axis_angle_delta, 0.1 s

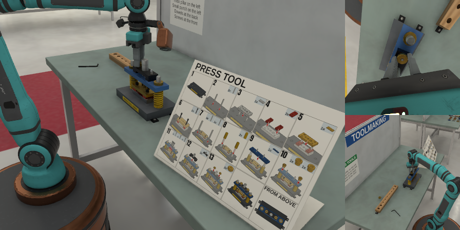R 322 -339 1024, 0 0 -100, 97 23 0, 27. Base. Camera -568 -1053 1418, 74 47 -48, 54 -84 3

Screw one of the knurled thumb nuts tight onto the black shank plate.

position: -0.1 0.1 0.0; rotation: 0.00 0.01 1.00 26.3; gripper: 1.4
base: 0.0 0.0 0.0
